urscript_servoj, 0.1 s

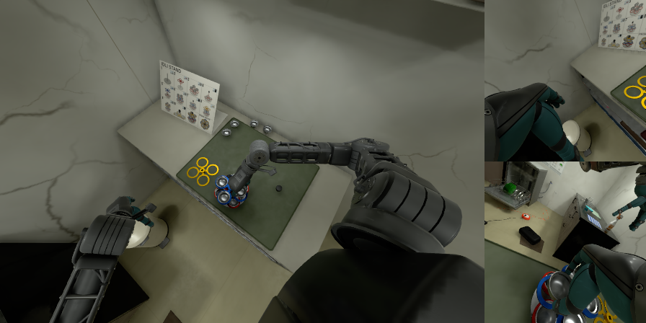R joints -4 56 -23 121 75 -61 -51, 346 -204 976, 0 1 -100, 16 99 1, 33, tips 15 13 124, 15 78 125, 6 45 63, -10 43 55. L joints 49 37 -61 115 28 -87 63, 527 102 1107, 0 0 -100, -100 0 0, 96, tips 15 12 123, 21 -106 124, 4 -106 125, -13 -107 122. Torso joints 529. Base. Camera 201 -48 1673, 29 -35 -89, -76 -65 0
servoj([-0.0771, 0.9706, -0.4024, 2.1100, 1.3113, -1.0646, -0.8922]) # right
rq_move(167) # right
set_thumb([0.015, 0.013, 0.124]) # right
set_index([0.015, 0.078, 0.125]) # right
set_middle([0.006, 0.045, 0.063]) # right
set_ring([-0.010, 0.043, 0.055]) # right
servoj([0.8530, 0.6426, -1.0646, 2.0049, 0.4830, -1.5265, 1.0930]) # left
rq_move(0) # left
set_thumb([0.015, 0.012, 0.123]) # left
set_index([0.021, -0.106, 0.124]) # left
set_middle([0.004, -0.106, 0.125]) # left
set_ring([-0.013, -0.107, 0.122]) # left
set_torso([0.529])
set_base([0.000, 0.000, 0.0000])

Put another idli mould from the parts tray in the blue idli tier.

servoj([-0.0655, 0.9531, -0.4212, 2.0916, 1.3188, -1.0728, -0.9222]) # right
rq_move(207) # right
set_thumb([0.016, 0.030, 0.122]) # right
set_index([0.017, 0.061, 0.123]) # right
set_middle([0.007, 0.045, 0.063]) # right
set_ring([-0.010, 0.042, 0.056]) # right
